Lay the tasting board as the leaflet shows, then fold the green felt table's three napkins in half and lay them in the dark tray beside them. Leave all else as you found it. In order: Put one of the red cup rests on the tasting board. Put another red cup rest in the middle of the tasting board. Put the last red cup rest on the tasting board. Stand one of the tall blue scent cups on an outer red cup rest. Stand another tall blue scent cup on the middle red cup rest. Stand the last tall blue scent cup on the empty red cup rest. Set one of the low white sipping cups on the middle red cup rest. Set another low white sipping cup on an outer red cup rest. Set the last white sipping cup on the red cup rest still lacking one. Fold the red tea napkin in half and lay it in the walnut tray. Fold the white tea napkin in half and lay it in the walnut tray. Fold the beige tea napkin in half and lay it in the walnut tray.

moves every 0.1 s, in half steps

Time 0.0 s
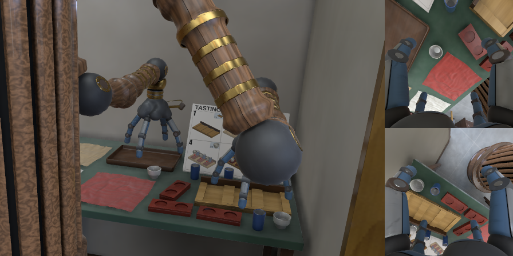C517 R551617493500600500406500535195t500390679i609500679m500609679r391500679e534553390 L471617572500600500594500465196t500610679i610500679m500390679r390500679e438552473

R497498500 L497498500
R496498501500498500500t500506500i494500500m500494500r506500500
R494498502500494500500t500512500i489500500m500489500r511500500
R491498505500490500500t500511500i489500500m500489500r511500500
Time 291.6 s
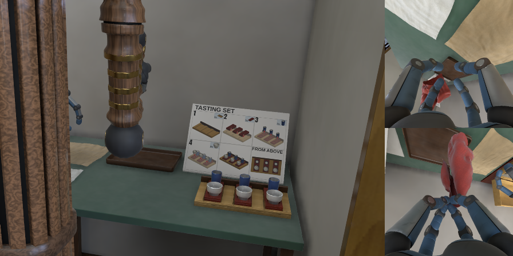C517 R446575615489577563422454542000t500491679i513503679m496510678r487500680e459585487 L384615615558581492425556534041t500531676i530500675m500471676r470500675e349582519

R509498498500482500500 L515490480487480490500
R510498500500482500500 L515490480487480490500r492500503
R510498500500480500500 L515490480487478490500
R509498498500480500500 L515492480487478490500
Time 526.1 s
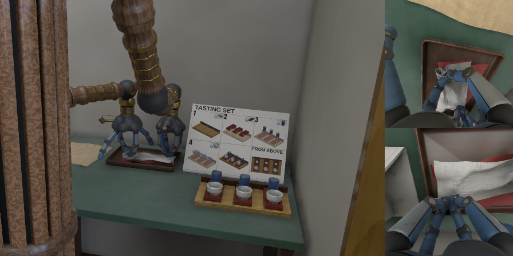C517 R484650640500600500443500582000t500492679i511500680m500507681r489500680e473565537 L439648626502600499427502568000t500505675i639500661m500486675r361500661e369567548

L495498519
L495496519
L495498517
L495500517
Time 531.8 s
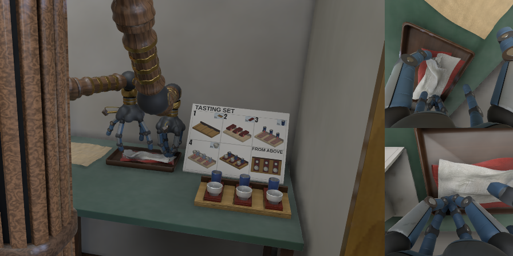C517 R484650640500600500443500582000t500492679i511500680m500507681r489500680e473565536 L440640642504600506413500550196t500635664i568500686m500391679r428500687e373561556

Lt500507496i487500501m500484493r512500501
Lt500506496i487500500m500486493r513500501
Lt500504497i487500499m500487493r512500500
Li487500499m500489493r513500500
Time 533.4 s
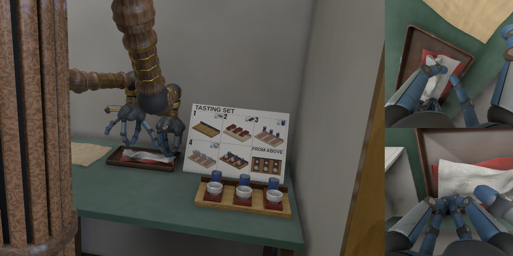C517 R484650640500600500443500582000t500492679i511500680m500507681r489500680e473565536 L439641643497600496412500547196t500639661i517500679m500361661r486500680e378553564

hold
hold
L497502497
L499506498
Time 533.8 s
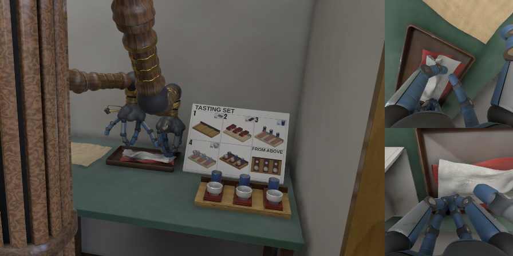C517 R484650640500600500443500582000t500492679i511500680m500507681r489500680e473565536 L439642643497600496412499547196t500639661i517500679m500361661r488500679e378553563

L499510498
L499512498
L497518497
L497518497499502498500
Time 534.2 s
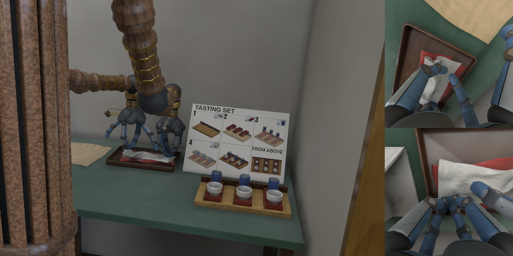C517 R484650640500600500443500582000t500492679i511500680m500507681r489500680e473565536 L439645643497600496412500547196t500639661i517500679m500361661r488500679e379552564

L497518497
L499514498
L499510498
L497506497
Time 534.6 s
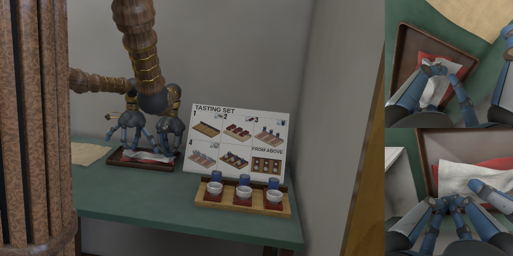C517 R484650640500600500443500582000t500492679i511500680m500507681r489500680e473565536 L439649643498600495412500547196t500639661i517500679m500361661r488500679e381550565

hold
hold
L496498498
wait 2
L497500497
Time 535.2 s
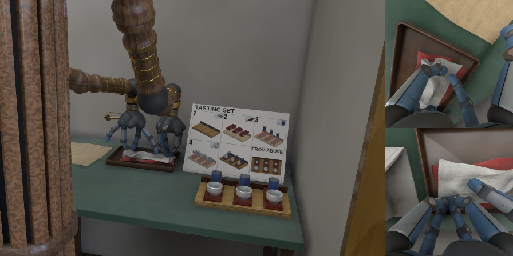C517 R484650640500600500443500582000t500492679i511500680m500507681r489500680e473565536 L439649643498600495412500547196t500639661i517500679m500361661r488500679e381550565

hold
L497502497
L496502498
L495502497
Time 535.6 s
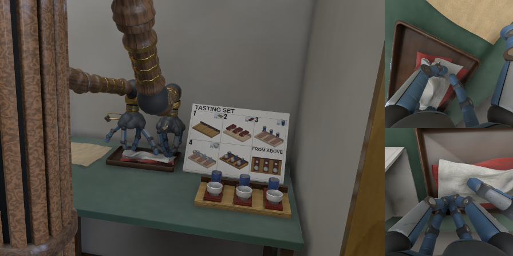C517 R484650640500600500443500582000t500492679i511500680m500507681r489500680e473565536 L439650643498600495412500547196t500639661i517500679m500361661r488500679e381549566

L497500497
L497502497500498500500
L497502497
hold
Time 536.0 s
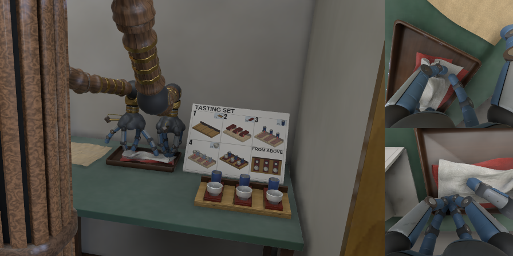C517 R484650640500600500443500582000t500492679i511500680m500507681r489500680e473565536 L439651643498600495412500547196t500639661i517500679m500361661r488500679e382549566

L497500497
L496502498
L496502498
L496504495
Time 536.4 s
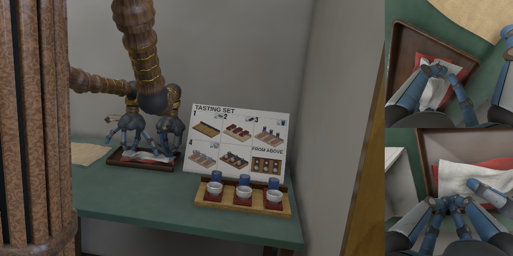C517 R484650640500600500443500582000t500492679i511500680m500507681r489500680e473565536 L439652644498600495412500547196t500639661i517500679m500361661r490500678e382548566

hold
L495504494r498500501
L496498495
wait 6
L496500495
L496500495501500502500
hold
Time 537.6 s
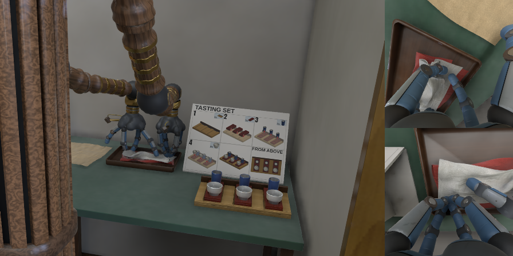C517 R484650640500600500443500582000t500492679i511500680m500507681r489500680e473565536 L439652643497600495412500547196t500639661i517500679m500361661r489500678e382549566

hold
Li507500500
hold
Li507500500
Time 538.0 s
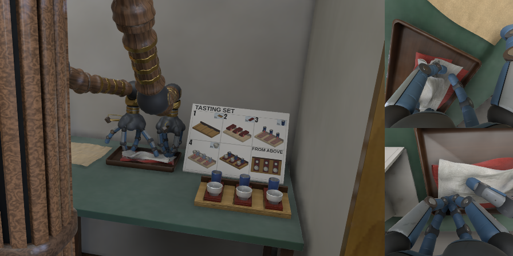C517 R484650640500600500443500582000t500492679i511500680m500507681r489500680e473565536 L439652643497600496412499547196t500639661i521500678m500361661r489500678e382549566

Li507500500
Li507500500
Li507500500
Li507500499
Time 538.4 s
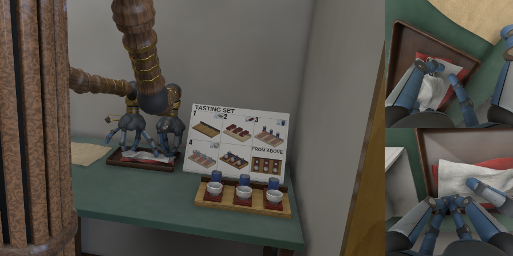C517 R484650640500600500443500582000t500492679i511500680m500507681r489500680e473565536 L439652643497600496412499547196t500639661i529500678m500361661r489500678e382549566

Li507500499
Li508500500
Li510500501
Li511500501
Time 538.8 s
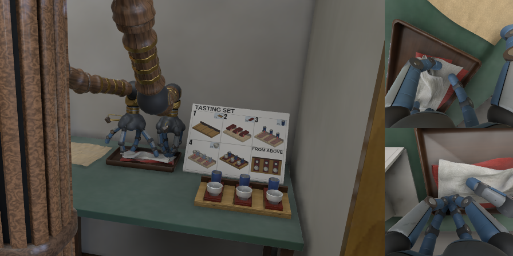C517 R484650640500600500443500582000t500492679i511500680m500507681r489500680e473565536 L439652643497600496412499547196t500639661i538500678m500361661r489500678e382549566

Li511500501
Li511500501
hold
hold
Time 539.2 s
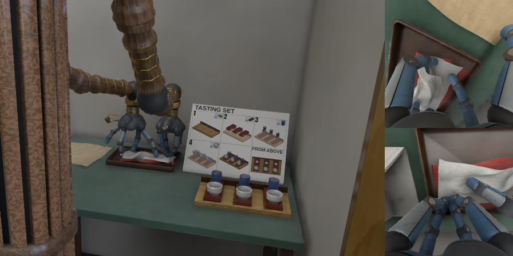C517 R484650640500600500443500582000t500492679i511500680m500507681r489500680e473565536 L439652643497600496412499547196t500639661i550500679m500361661r489500678e382549566

hold
hold
Li514500501
hold
Li513500501
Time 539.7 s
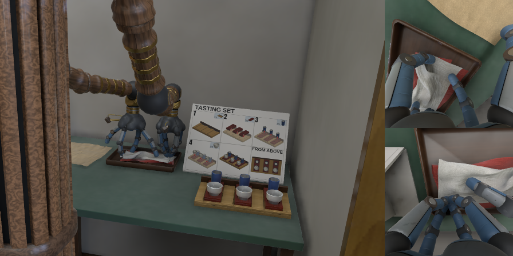C517 R484650640500600500443500582000t500492679i511500680m500507681r489500680e473565536 L439652643497600496412499547196t500639661i561500680m500361661r489500678e382549566

Li512500500
Li511500499
hold
Li504500499
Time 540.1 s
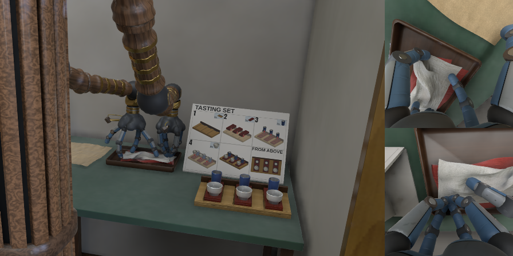C517 R484650640500600500443500582000t500492679i511500680m500507681r489500680e473565536 L439652643497600496412499547196t500639661i573500679m500361661r489500678e382549566

hold
hold
Li512500500
Li514500500
Li512500500
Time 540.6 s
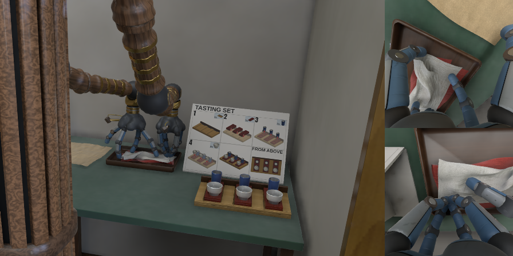C517 R484650640500600500443500582000t500492679i511500680m500507681r489500680e473565536 L439652643497600496412499547196t500639661i585500679m500361661r489500678e382549566

Li509500500
hold
hold
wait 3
L495498497
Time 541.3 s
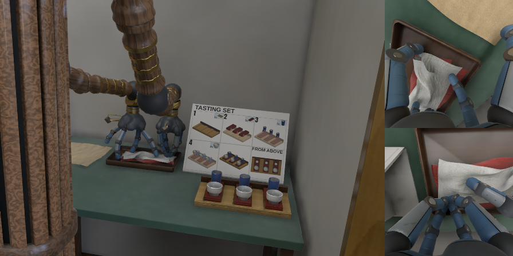C517 R484650640500600500443500582000t500492679i511500680m500507681r489500680e473565536 L439652643497600496412499547196t500639661i592500679m500361661r489500678e382549566

L495494497
L493488498
L493482498500500497500
L492478496
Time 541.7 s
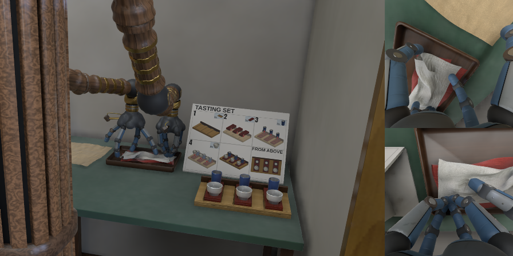C517 R484650640500600500443500582000t500492679i511500680m500507681r489500680e473565536 L438649643498600496412500547196t500639661i592500679m500361661r488500679e380551565

L492478496
L492476496
L489478493
L490478490
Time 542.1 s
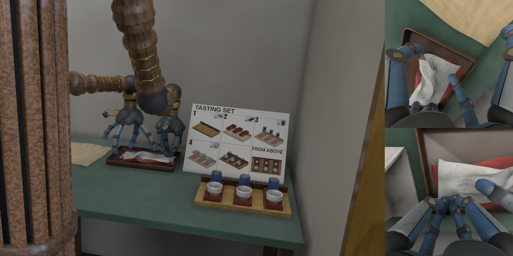C517 R484650640500600500443500582000t500492679i511500680m500507681r489500680e473565536 L437645642498600496412500547196t500639661i592500679m500361661r488500679e377554563

L490478490
L488480489
L489482486
L490482488
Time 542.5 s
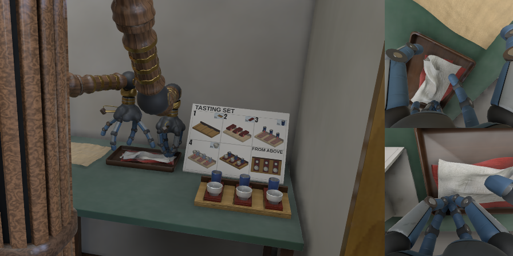C517 R484650640500600500443500582000t500492679i511500680m500507681r489500680e473565536 L435641640498600496412500547196t500639661i592500679m500361661r488500679e374557560

L491486489
L494490492
L496492495
L496494495
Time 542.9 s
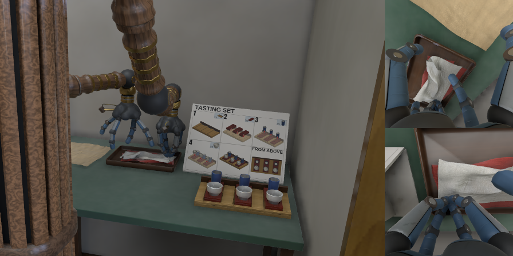C517 R484650640500600500443500582000t500492679i511500680m500507681r489500680e473565536 L434639639498600496412500547196t500639661i592500679m500361661r488500679e373559559

hold
hold
hold
Lt500483512i510500499m500512509r493500501
Lt500477515i516500496m500515510
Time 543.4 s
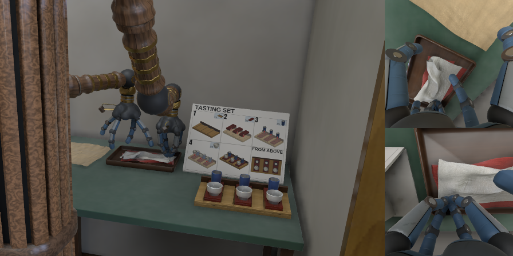C517 R484650640500600500443500582000t500492679i511500680m500507681r489500680e473565536 L434639639498600496412500547196t500630668i597500679m500366666r485500679e373559558

Lt500476513i516500495m500515509r488500504
Lt500475511i516500494m500516508r484500506
Lt500474509i516500494m500516508r484500506
Lt500474507i516500493m500516507r483500505
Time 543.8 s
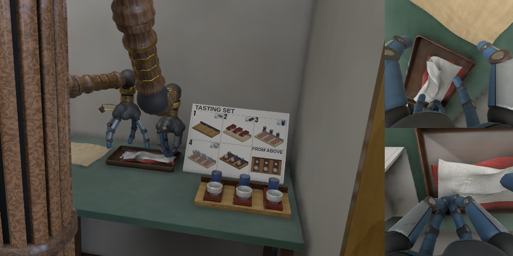C517 R484650640500600500443500582000t500492679i511500680m500507681r489500680e473565536 L434639639498600496412500547191t500596682i617500672m500386676r468500685e373559558

Lt500474505i515500493m500517506r483500504
Lt500473502i512500493m500517505r483500503
Lt500473500i509500495m500517504r483500502
Lt500473499i507500497m500517504r482500502
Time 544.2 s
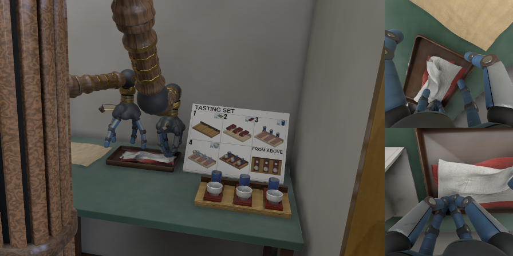C517 R484650640500600500443500582000t500492679i511500680m500507681r489500680e473565536 L434639639498600496412500547136t500562685i631500665m500407682r447500689e373559558

Lt500475497i505500498m500517503r482500501
Lt500477496i505500498m500517502r482500500
Lt500478495i505500497m500517501r485500499
Lt500483496m500517500r486500498
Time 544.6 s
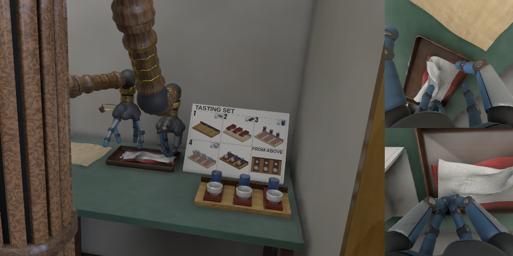C517 R484650640500600500443500582000t500492679i511500680m500507681r489500680e473565536 L434639639498600496412500547085t500532681i638500662m500427685r427500689e373559558

L501498494i502500499m500517500r487500498
L502498490m500517499r487500498
L504498489502502499500m500516498r486500497
L506498488m500515498r488500497
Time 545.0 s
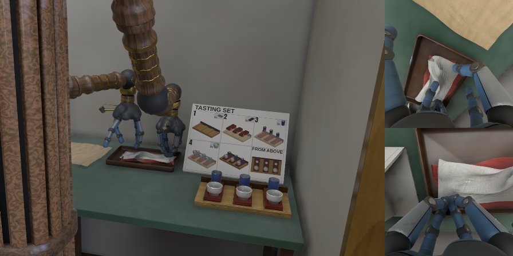C517 R484650640500600500443500582000t500492679i511500680m500507681r489500680e473565536 L435639638498600496412500547058t500525679i639500661m500448684r411500687e373560557

L506500485502500499500m500513498r489500496
L506500485503500497500m500512499r488500496
L506498485504500499500m500511499r488500496
L506498485m500511498r487500495
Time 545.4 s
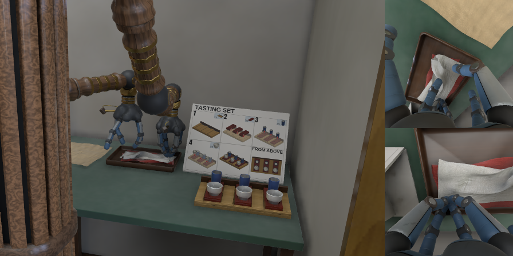C517 R484650640500600500443500582000t500492679i511500680m500507681r489500680e473565536 L437639635499600498412500547043t500525679i639500661m500462682r396500682e372562555

L506498485502500499500m500512497r488500495
L504498486m500511497r489500495
L504500489502500499500r489500494
L502498493r489500494
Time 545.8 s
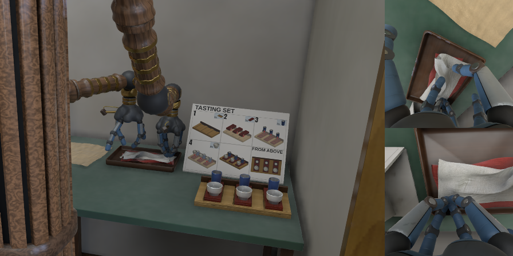C517 R484650640500600500443500582000t500492679i511500680m500507681r489500680e473565536 L439639632500600499412500547032t500525679i639500661m500474679r383500676e372564552

L501498494r489500494
Lr489500493
Lr490500493
Lr490500493
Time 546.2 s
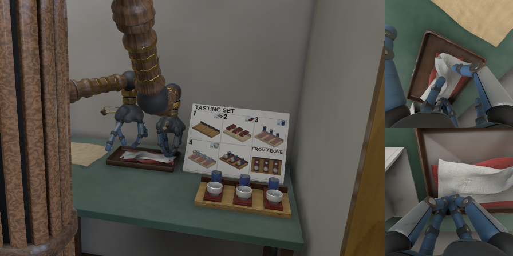C517 R484650640500600500443500582000t500492679i511500680m500507681r489500680e473565536 L439639632500600499412500547031t500525679i639500661m500474679r370500668e372564552

Lr490500492
hold
L497500497
L497504497r498500499
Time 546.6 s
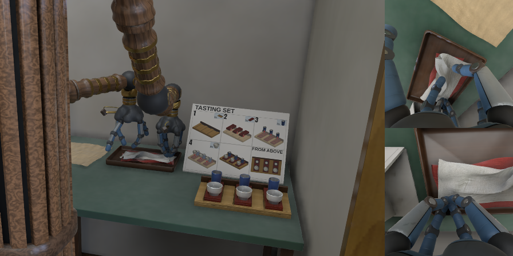C517 R484650640500600500443500582000t500492679i511500680m500507681r489500680e473565536 L439639632500600499412500547031t500525679i639500661m500474679r363500662e372564552

L497508497502500499500
L499512498
L496514498
L497516497
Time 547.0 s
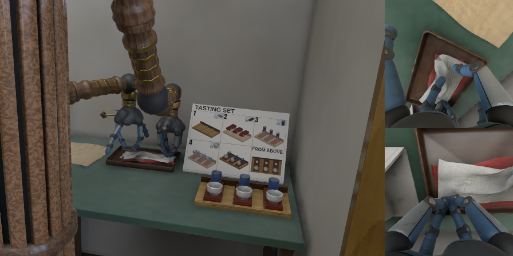C517 R484650640500600500443500582000t500492679i511500680m500507681r489500680e473565536 L439642632500600500412500547031t500525679i639500661m500474679r361500661e372564552

L497518497
L499518498
L499518498
L499518498
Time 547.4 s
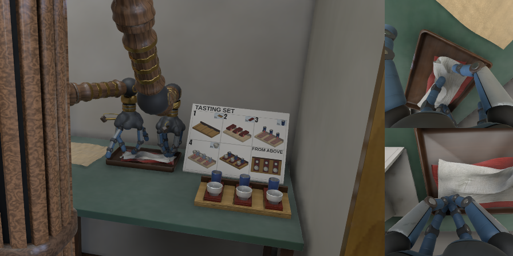C517 R484650640500600500443500582000t500492679i511500680m500507681r489500680e473565536 L439647632500600500412500547031t500525679i639500661m500474679r361500661e372564552

L497514497
L496512498
L496510498
L499506498
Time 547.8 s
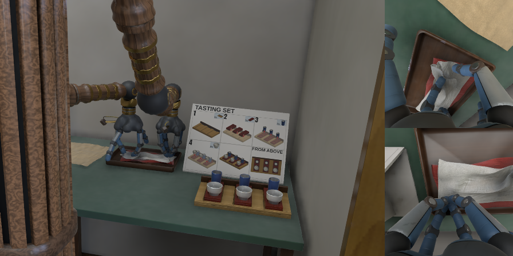C517 R484650640500600500443500582000t500492679i511500680m500507681r489500680e473565536 L439650632500600500412500547031t500525679i639500661m500474679r361500661e372564552

hold
hold
hold
Lt500491500m500507500
Lt500485496m500514494
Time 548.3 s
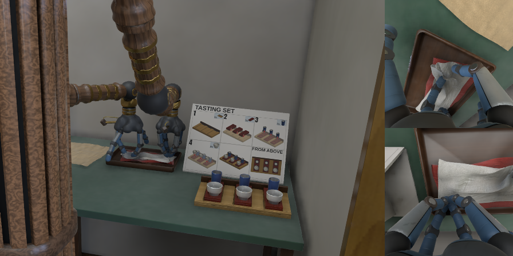C517 R484650640500600500443500582000t500492679i511500680m500507681r489500680e473565536 L439650632500600500412500547023t500520679i639500661m500478679r361500661e372564552

Lt500483494m500515492
Lt500481491m500515492
Lt500482491m500512493
Lt500482490m500511494
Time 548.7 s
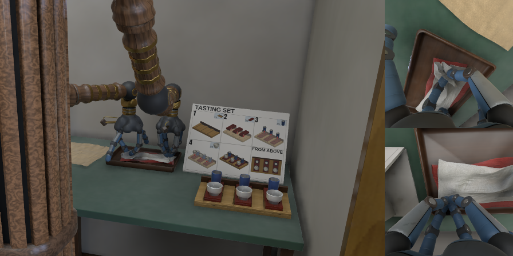C517 R484650640500600500443500582000t500492679i511500680m500507681r489500680e473565536 L439650632500600500412500547000t500506675i639500661m500487674r361500661e372564552

hold
hold
hold
hold
L497496500
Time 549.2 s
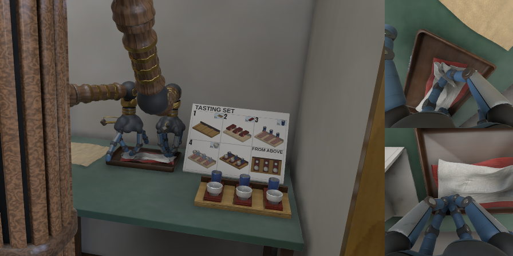C517 R484650640500600500443500582000t500492679i511500680m500507681r489500680e473565536 L439650632500600500412500547000t500505675i639500661m500486674r361500661e372564552

L497494500
L497492500501498502500
L498490501
L498488504
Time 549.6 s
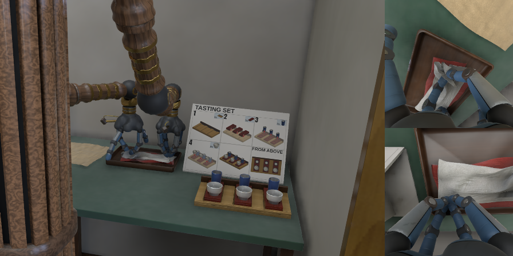C517 R484650640500600500443500582000t500492679i511500680m500507681r489500680e473565536 L439649632500600500411499546000t500505675i639500661m500486674r361500661e372564552

L496488508
L495490509
L496492511
L496494511
